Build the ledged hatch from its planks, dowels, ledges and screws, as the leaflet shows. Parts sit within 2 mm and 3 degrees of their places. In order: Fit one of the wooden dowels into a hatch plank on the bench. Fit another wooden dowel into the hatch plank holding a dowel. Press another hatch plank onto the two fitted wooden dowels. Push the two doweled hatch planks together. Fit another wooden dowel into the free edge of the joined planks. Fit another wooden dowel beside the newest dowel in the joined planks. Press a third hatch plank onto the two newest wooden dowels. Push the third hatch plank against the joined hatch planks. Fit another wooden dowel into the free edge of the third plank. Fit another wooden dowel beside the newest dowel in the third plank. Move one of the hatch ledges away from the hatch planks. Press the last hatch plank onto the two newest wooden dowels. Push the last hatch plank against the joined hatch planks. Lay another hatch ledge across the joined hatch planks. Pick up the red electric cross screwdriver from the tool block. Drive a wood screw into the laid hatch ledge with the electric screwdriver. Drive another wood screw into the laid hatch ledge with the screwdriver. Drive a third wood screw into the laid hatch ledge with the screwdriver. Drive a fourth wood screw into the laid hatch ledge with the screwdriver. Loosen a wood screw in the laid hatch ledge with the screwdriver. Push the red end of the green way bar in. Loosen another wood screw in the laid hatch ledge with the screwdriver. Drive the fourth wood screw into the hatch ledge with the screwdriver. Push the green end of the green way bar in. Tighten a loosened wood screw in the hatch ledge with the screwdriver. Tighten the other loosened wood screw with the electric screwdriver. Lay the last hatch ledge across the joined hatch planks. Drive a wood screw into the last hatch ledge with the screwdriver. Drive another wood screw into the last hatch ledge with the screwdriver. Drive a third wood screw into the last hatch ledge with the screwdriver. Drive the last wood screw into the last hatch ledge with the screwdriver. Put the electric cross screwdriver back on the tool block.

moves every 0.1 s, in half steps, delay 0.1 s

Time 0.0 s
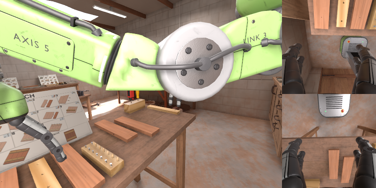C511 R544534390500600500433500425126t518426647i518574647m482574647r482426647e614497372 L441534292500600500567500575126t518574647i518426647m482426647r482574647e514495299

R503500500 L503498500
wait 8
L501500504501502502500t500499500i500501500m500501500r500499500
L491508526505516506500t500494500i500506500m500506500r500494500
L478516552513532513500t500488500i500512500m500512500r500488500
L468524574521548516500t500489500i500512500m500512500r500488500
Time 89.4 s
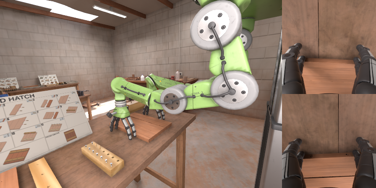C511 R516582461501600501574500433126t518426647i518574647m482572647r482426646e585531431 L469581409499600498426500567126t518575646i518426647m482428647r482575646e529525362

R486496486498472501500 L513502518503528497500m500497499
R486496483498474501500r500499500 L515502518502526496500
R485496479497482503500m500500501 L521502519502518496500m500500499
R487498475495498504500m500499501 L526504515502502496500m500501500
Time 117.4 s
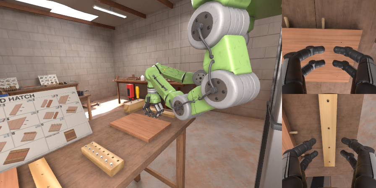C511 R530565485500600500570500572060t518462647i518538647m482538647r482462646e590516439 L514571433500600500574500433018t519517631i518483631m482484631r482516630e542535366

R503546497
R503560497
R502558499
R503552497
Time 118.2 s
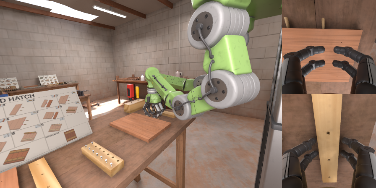C511 R530581485500600500570500572060t518462647i518538647m482538647r482462646e591524438 L514571433500600500574500433018t519517631i518483631m482484631r482516630e542535366

hold
Rt500506500i500494500m500494500r500505500
Rt500511500i500489500m500489500r500511500
Rt500505500i500495500m500496500r500504500
Rt500509498i500486497m500486497r500514497
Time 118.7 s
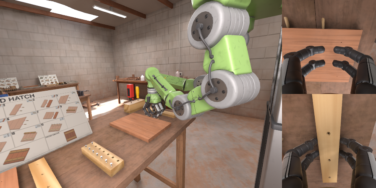C511 R530581485500600500570500572048t518468647i518532647m482532647r482468647e591524438 L514571434500600500574500433018t519517631i518483631m482484631r482516630e542535366

R502500499t500522493i500468489m500468488r500531489
Rt500534485i500453476m500453476r500547477
R502484499t500535485i500452475m500452475r500548476
R502460499
R507446505
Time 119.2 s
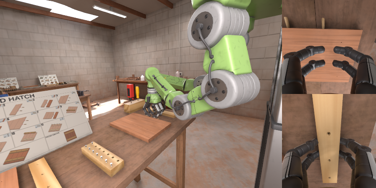C511 R530580485500600500570500572043t518471646i518530646m482530646r482471646e591523438 L514571434500600500574500433018t519517631i518483631m482484631r482516630e542535366

R514450514500498500500
R523472525500496500500
R530498533500494500500
R526524528
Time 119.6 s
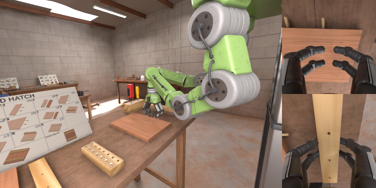C511 R533572488500600500569500573043t518471646i518530646m482530646r482471646e592520439 L514571433500600500574500433018t519517631i518483631m482484631r482516630e542535366

R516540516
R505536503
R502518499
L500498497
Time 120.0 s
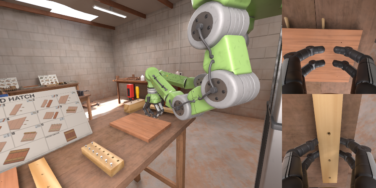C511 R536579492500600500567500574043t518471646i518530646m482530646r482471646e593523440 L514571434500600500574500433018t519517631i518483631m482484631r482516630e542535366

hold
hold
R500506497500498500500
R500514497
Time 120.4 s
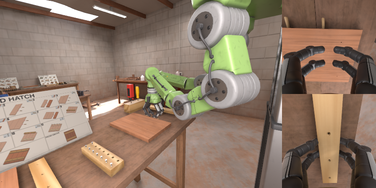C511 R536580492500600500567500574043t518471646i518530646m482530646r482471646e593523440 L514571434500600500574500433018t519517631i518483631m482484631r482516630e542535366

R500512497
hold
hold
R503498497
Rt500526490i500462484m500462484r500537484 Lt500502500i500498500m500497500r500503500
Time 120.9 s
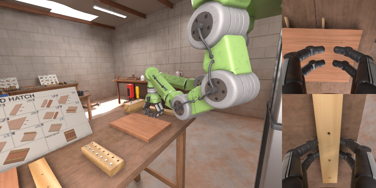C511 R536582492500600500567500574043t518471646i518530646m482530646r482471646e593524440 L514571434500600500574500433018t519517631i518483631m482484631r482516630e542535367

Rt500509498i500486497m500486497r500514497 Lt500508500i500492500m500492500r500508500
Rt500499500i500500501m500500501r500500501 Lt500513500i500487500m500487500r500513500
Rt500499500i500501500m500501500r500499500 Lt500515504i500483505m500483505r500517505
Rt500499500i500501500m500501500r500499500 Lt500514509i500482512m500482512r500518512
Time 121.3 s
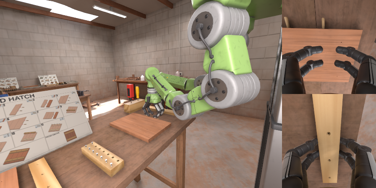C511 R536581492500600500567500574046t518469646i518531646m482531646r482469646e593524440 L514571433500600500574500433032t519524631i518477631m482477631r482523631e542535366

R500500497498500501500t500499499i500502499m500502499r500499499 Lt500516515i500485514m500485514r500515514
Rt500496500i500505500m500504500r500496500 Lt500516511i500484510m500484510r500516510
R502500499t500495500i500505500m500505500r500495500 Lr500510505
hold
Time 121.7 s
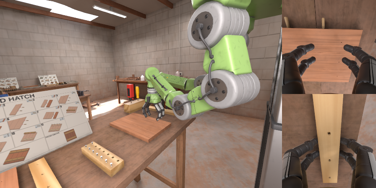C511 R536581492499600499567501574053t518466646i518535646m482534646r482466646e593524440 L514571434500600500574500433078t519547646i518453646m482453646r482547646e542535367

Ri500501500m500502500 Lt500502500
hold
Lt500501500
R500494497 L499498496500502500500
R500478497 L486498486500506500500
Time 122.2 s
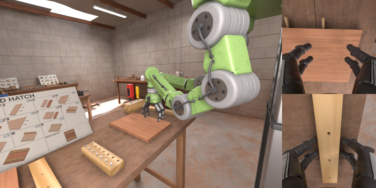C511 R536582492499600499567501574058t518463646i518537646m482537646r482463646e593524440 L514571434500600500574500433085t519551647i518449647m482450646r482551647e542535366

R502458499 L469498472500510500500
R500438500 L447496455500518500500
R499430498 L430494441500526500500
R500436497 L420494432500530500500
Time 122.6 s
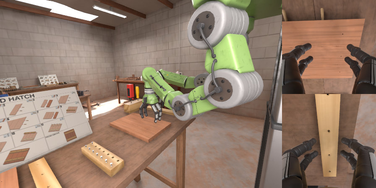C511 R536572492499600499567501574058t518463646i518537646m482537646r482463646e593519440 L506571427500600500567500426085t519551646i518449647m482450646r482551647e541533362

R502452499 L416496427498530501500
R502474499 L414496428498530501500
L414494428498530501500
L413494427498530501500
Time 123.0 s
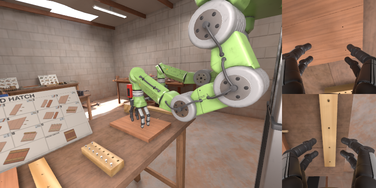C511 R536564492499600499567501574058t518463646i518537646m482537646r482463646e592516441 L488570412501600501549500413085t519551646i518449647m482450646r482551647e538531358

L413494427500530503500
R502498499 L413494427500532503500
L415494425498532501500
L418494423498530501500
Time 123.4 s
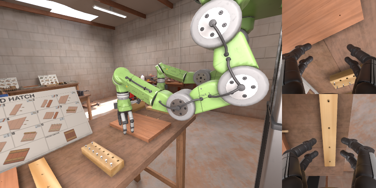C511 R536564492499600499567501574058t518463646i518537646m482537646r482463646e592516441 L471569397501600501529501404085t519551646i518449647m482450646r482551647e531528356

L422492422498530501500
L424492418498532504500
L428494414500532503500
L433494410498532501500
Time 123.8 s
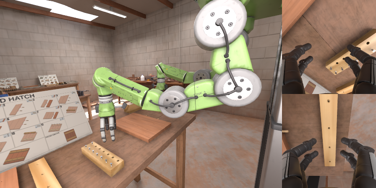C511 R536564492499600499567501574058t518463646i518537646m482537646r482463646e592516441 L454568381500600501507501400085t519551646i518449647m482450646r482551647e523524354

L435492409498532501500
L438492406498530501500
L442494402500530503500
L447494401500530503500
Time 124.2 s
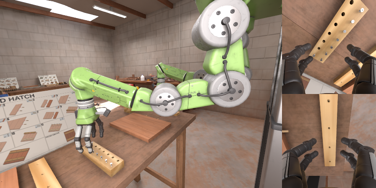C511 R536564492499600499567501574058t518463646i518537646m482537646r482463646e592516441 L443567364501600501487501401085t519551646i518449647m482450646r482551647e516521350

L450494399498532501500
L451492400497532503500
L454492401497530503500
L452492399498530501500
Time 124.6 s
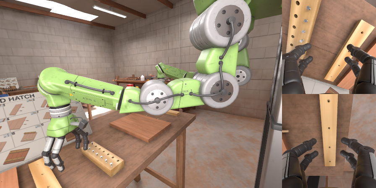C511 R536564492499600499567501574058t518463646i518537646m482537646r482463646e592516441 L431566341500600500463501407085t519551646i518449646m482450646r482551647e505516342

L451492400498530501500
L451494400500530503500
L453494403500530503500
Re498502501 L458492412498526501500e453456459
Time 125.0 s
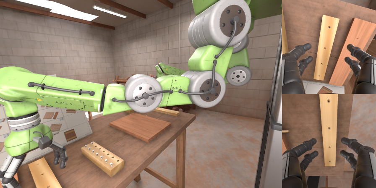C511 R536564492499600499567501574058t518463646i518537646m482537646r482463646e592516441 L420565320501600501444501417085t519551646i518449646m482450646r482551647e494509332

L464492426497522503500e459464464
Re498494501 L474494446498516504500e470486473
L483496464500512503500e479496481
L493494482
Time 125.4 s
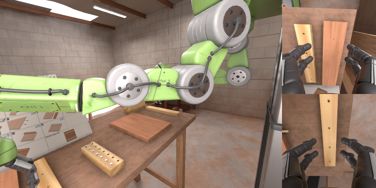C511 R536564492499600499567501574058t518463646i518537646m482537646r482463646e592515441 L414565306501600501432501427085t519551646i518449646m482450646r482551647e488504326

hold
hold
hold
hold
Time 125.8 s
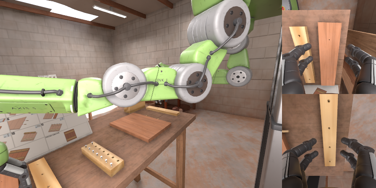C511 R536564492499600499567501574058t518463646i518537646m482537646r482463646e592515441 L413564304500600500431500428085t519551646i518449646m482450646r482551647e487504325

hold
hold
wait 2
L503522503
L501546502
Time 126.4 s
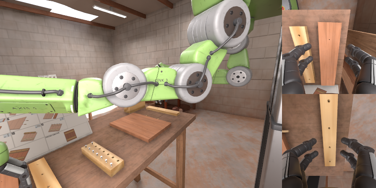C511 R536564492499600499567501574058t518463646i518537646m482537646r482463646e592515441 L413566305500600500431500428085t519551646i518449646m482450646r482551647e487505325

L501562502
L500558500
L501554502
L503542500
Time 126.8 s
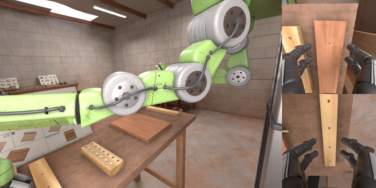C511 R536564492500600499567501574058t518463646i518537646m482537646r482463646e592515441 L412579305500600500431501428085t519551646i518449646m482450646r482551647e487510325

L503524500
hold
hold
hold
Lt500497500i500503500m500503500r500497500
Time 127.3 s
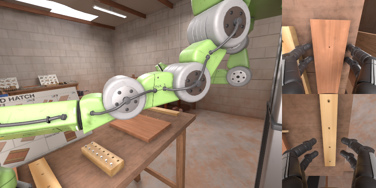C511 R536564492499600499567501574058t518463646i518537646m482537646r482463646e592515441 L412582305500600500431500428085t519551646i518449646m482450646r482551647e487511325

Lt500491498i500509498m500509497r500491498
Lt500488492i500512492m500512492r500488492
Lt500493498i500508499m500506501r500492499
Lt500487501i500521500m500522500r500479500
Lt500474500i500540495m500541494r500461495
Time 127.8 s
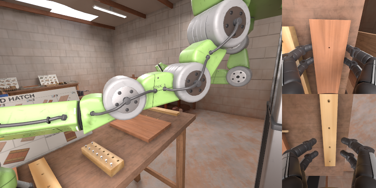C511 R536564492500600499567501574058t518463646i518537646m482537646r482463646e592515441 L412582305500600500431500428072t519543643i518456643m482456644r482544643e487511325

R507500502 L503492500t500465493i500552484m500552482r500450484
R519502513 L503472500t500464491i500551482m500552481r500448482
R535502526 L504446502r500448481
R554504543 L502424509
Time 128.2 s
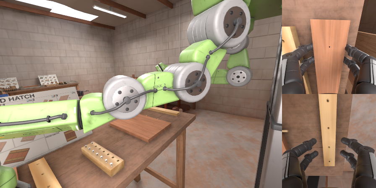C511 R538564493500600499567501574058t518463646i518537646m482537646r482463646e594515441 L412579305500600500431500428068t519543646i518459646m482458646r482542646e487510326

R570506556e520510517 L502414522
R579508564502500499500e518514522 L499406543
R581508566e519506523 L497404559e496472514
R575508562 L496404571
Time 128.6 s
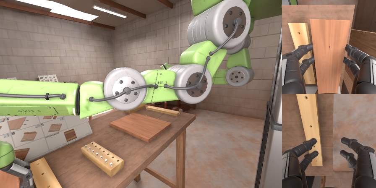C511 R552566505500600500567501574058t518463646i518537646m482537646r482463646e598517445 L412562311500600500431500428068t519542646i518458646m482458646r482542646e487504329

R567506556 L496404573
R552504540 L496402573
R536504527 L496400573
R519502513 L497402575503498500500
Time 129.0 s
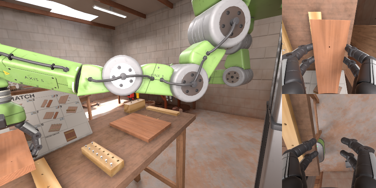C511 R563567515500600500567500575058t518463646i518537646m482537646r482463646e601516449 L411544325500600499431500428068t519542646i518458646m482458646r482542646e486495336

L497402575
L496404576
L497404575e484440537
Re498500501 L499404577501498502500e482444538
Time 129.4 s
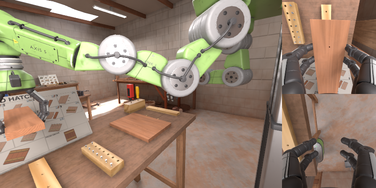C511 R565567516500600500567500574058t518463646i518537646m482537646r482463646e601516449 L409527339500600500432500427068t519542646i518459646m482458646r482542646e484485341

L497408578
L500420581
L504434583
L513452593
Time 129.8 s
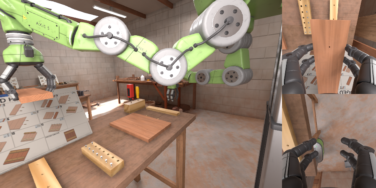C511 R565567516500600500567500574058t518463646i518537646m482537646r482463646e601516449 L408508357500600499433500426068t519542646i518458646m482458646r482542646e481470351

L519468604
L525484612
L528490615
L529494613
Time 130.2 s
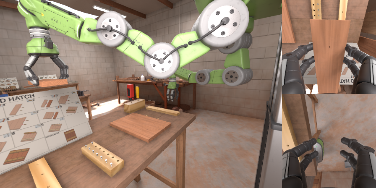C511 R565567516500600500567500574058t518463646i518537646m482537646r482463646e601516449 L410503376500600499432500426068t519542646i518459646m482458646r482542646e481467360

L529494613
L532496611504500502500
L537500610
L547504607
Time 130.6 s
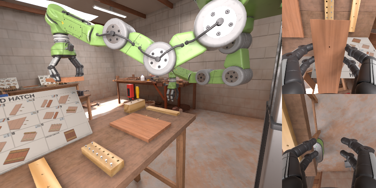C511 R565567517500600500567500574058t518463646i518537646m482537646r482463646e601516449 L416503402500600500433500426068t519542646i518459646m482458646r482542646e483468375

L559512599
L572520586
R503498497 L583528574
L591536559
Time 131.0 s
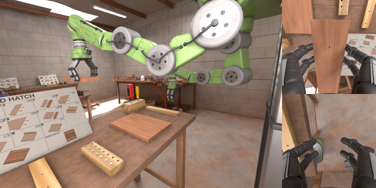C511 R565567517500600500567500574058t518463646i518537646m482537646r482463646e601516449 L428507422500600500433500426068t519542646i518459646m482458646r482542646e491473384

L598540549
L600544539
L602546535
L602548532
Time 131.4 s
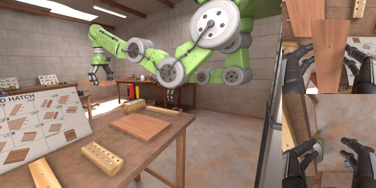C511 R565567517500600500567500574058t518463646i518537646m482537646r482463646e601516449 L448516433499600500433500426068t519542646i518459646m482458646r482542646e505483385

L602548529
L600552523
L599556519e556548492
L598560512e558546485
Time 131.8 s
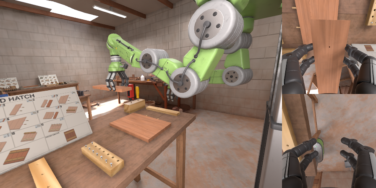C511 R565567517500600500567500574058t518463646i518537646m482537646r482463646e601516449 L466525439499600501433500426068t519542646i518459646m482458646r482542646e515491385

Re498490501 L599562509e556552482
L598562505
L598560502
L599562501
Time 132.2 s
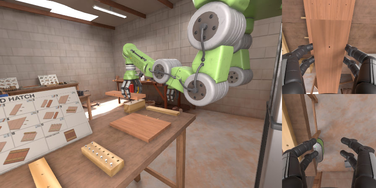C511 R565567517500600500567500574058t518463646i518537646m482537646r482463646e601515449 L488540442499600500433500426068t519542646i518459646m482458646r482542646e530505380

L601558502
L602556501
L603552502
L605550504
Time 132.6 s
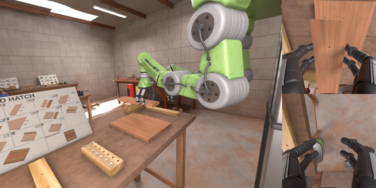C511 R565567517500600500567500574058t518463646i518537646m482537646r482463646e601515449 L509552443499600500433500426068t519542646i518459646m482458646r482542646e539517375

L603548508e537532488
L598550520e531520497
L591552534
L572556546
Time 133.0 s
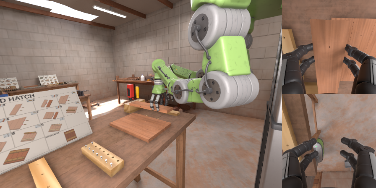C511 R565567517500600500567500574058t518463646i518537646m482537646r482463646e601515449 L528562445499600500433499426068t519542646i518459646m482458646r482542646e545521373

L549554550
L527554535
L512548514
L501528502
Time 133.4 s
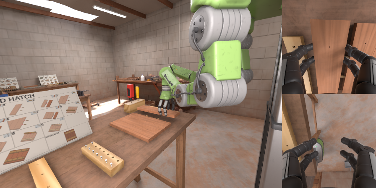C511 R565567517500600500567500574058t518463646i518537646m482537646r482463646e601515449 L539574455500600499433499426068t519542646i518458646m482458646r482542646e548528380

hold
L497496497
hold
L499498498
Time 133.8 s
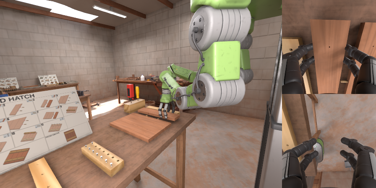C511 R565567517500600500567500574058t518463646i518537646m482537646r482463646e601515449 L539578455500600500432500426068t519542646i518459646m482458646r482542646e548530379

L495506497503500503500
L491514492504498505500
L490516491
L491508489
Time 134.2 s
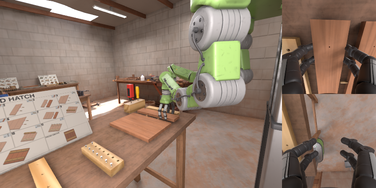C511 R565567517500600500567500574058t518463646i518537646m482537646r482463646e601515449 L538581454499600501433500426068t519542646i518459646m482458646r482542646e548532378

L492502491
L495498491
L495498491
L495498491
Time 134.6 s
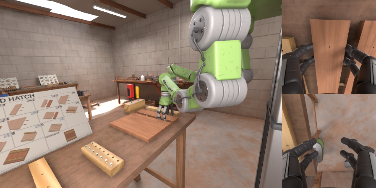C511 R565567517500600500567500574058t518463646i518537646m482537646r482463646e601515449 L537582453499600501433500426068t519542646i518458646m482458646r482542646e548532377

hold
hold
hold
Rt500494500i500506500m500506500r500494500 L496498495500500500500t500481497i500528495m500529494r500472495
Rt500488500i500512500m500512500r500488500 Lt500501500i500501500m500501500r500500501
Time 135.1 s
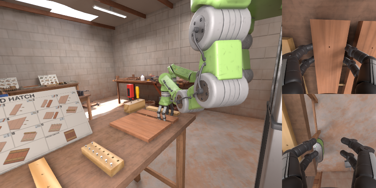C511 R565567517500600500567500574058t518463646i518537646m482537646r482463646e601515449 L536582453499600501433500426068t519542646i518458646m482458646r482542646e547532376

Rt500484500i500516500m500516500r500484500 L497496497t500501501i500499501m500499501r500501501
R499498496t500483501i500518500m500518500r500482500 L497492497t500502501i500499501m500499501r500501501
R494498489503510503500t500484501i500518500m500518500r500482500 L497472497t500502501i500500501m500499501r500501500
R485498479504522505500t500483500i500518500m500518500r500482500 L495452494500502500500t500502500i500499500m500499500r500502500
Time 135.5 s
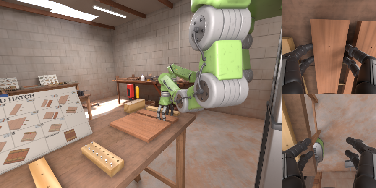C511 R565567516500600500567500574096t518443647i518556647m482556647r482444647e601516448 L536580452499600501433500426074t519545647i518454647m482454647r482544647e547531376

R475498466508536506500t500487501i500515500m500515500r500485500 L483450486500510500500t500508500i500493500m500493500r500508500
R467498457512546508500 L467462473500522500500t500513500i500487500m500487500r500514500
R461500450515554508500t500495500i500504500r500496500 L443478459500538500500t500517500i500482500m500483500r500518500
R455500443516560507500t500498499 L421488449500552500500t500519500i500481500m500482500r500519500
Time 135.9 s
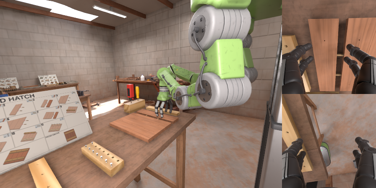C511 R559567510496600507585500553126t518428648i518574647m482574647r482426647e603521440 L531572449499600502425500434094t519555647i518446647m482445647r482554647e546527373

R453500443518562506500 L409496441497560500500i500483499m500484499r500517499e481480464
R453500443518564506500 L406498440497562500500t500508500
R454500445518564503500 L406498440498562501500t500505500
R454502445517562502500 L406500440498562501500t500502500
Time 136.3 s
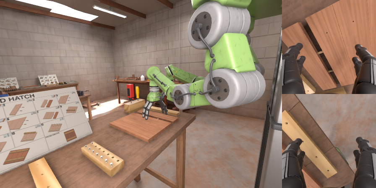C511 R550567499498598522599500511126t518426647i518574647m482574647r482426647e603526431 L513571437501600502404501470126t519572647i518426646m482427646r482574646e542524366

R452500446518562500500 L408498439498560501500
R450500446519564497500 L408498439497562503500e478498487
R451500444518564493500 L407498442498562504500e475504492
R451502447516562492500 L407498442500562503500
